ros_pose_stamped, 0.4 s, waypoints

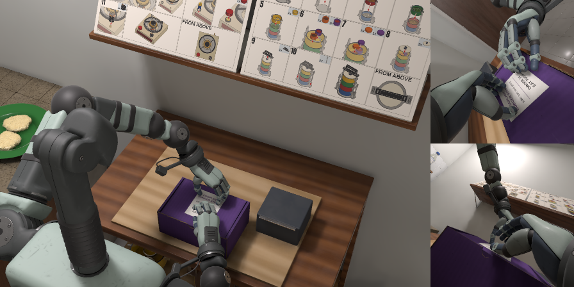R 440 -1 118, 62 65 -44, 52 8 85, 16, tips 13 25 105, 18 53 105, 3 53 105, -10 54 102. L 513 1 108, 2 -1 -100, 1 100 -1, 45, tips 10 -11 104, 18 -68 106, 4 -69 106, -10 -68 102. Base. Camera -394 -485 1286, 64 33 -69, 45 -89 -1
right_pose: {position: {x: 0.4396, y: -0.0009, z: 0.1181}, orientation: {x: 0.439, y: 0.726, z: 0.517, w: 0.116}}
right_gripper: {position: 0.0158}
right_thumb: {thumb_x: 0.0125, thumb_y: 0.0249, thumb_z: 0.1047}
right_index: {index_x: 0.0179, index_y: 0.0535, index_z: 0.1050}
right_middle: {middle_x: 0.0033, middle_y: 0.0532, middle_z: 0.1052}
right_ring: {ring_x: -0.0101, ring_y: 0.0538, ring_z: 0.1022}
left_pose: {position: {x: 0.5135, y: 0.0007, z: 0.1077}, orientation: {x: 0.003, y: 1.000, z: -0.003, w: 0.008}}
left_gripper: {position: 0.0448}
left_thumb: {thumb_x: 0.0103, thumb_y: -0.0108, thumb_z: 0.1038}
left_index: {index_x: 0.0178, index_y: -0.0678, index_z: 0.1056}
left_middle: {middle_x: 0.0037, middle_y: -0.0686, middle_z: 0.1055}
left_ring: {ring_x: -0.0105, ring_y: -0.0683, ring_z: 0.1024}
base: {forward: 0.0000, left: 0.0000, turn_left: 0.000}

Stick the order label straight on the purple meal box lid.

right_pose: {position: {x: 0.4351, y: -0.0009, z: 0.1201}, orientation: {x: 0.439, y: 0.726, z: 0.517, w: 0.116}}
right_gripper: {position: 0.0160}
right_thumb: {thumb_x: 0.0123, thumb_y: 0.0248, thumb_z: 0.1047}
right_index: {index_x: 0.0179, index_y: 0.0537, index_z: 0.1050}
right_middle: {middle_x: 0.0033, middle_y: 0.0525, middle_z: 0.1052}
right_ring: {ring_x: -0.0101, ring_y: 0.0539, ring_z: 0.1022}
left_pose: {position: {x: 0.5135, y: 0.0007, z: 0.1117}, orientation: {x: 0.003, y: 1.000, z: 0.001, w: 0.002}}
left_gripper: {position: 0.0444}
left_thumb: {thumb_x: 0.0119, thumb_y: -0.0108, thumb_z: 0.1048}
left_index: {index_x: 0.0177, index_y: -0.0677, index_z: 0.1056}
left_middle: {middle_x: 0.0032, middle_y: -0.0683, middle_z: 0.1059}
left_ring: {ring_x: -0.0105, ring_y: -0.0690, ring_z: 0.1024}
base: {forward: 0.0002, left: -0.0001, turn_left: 0.000}
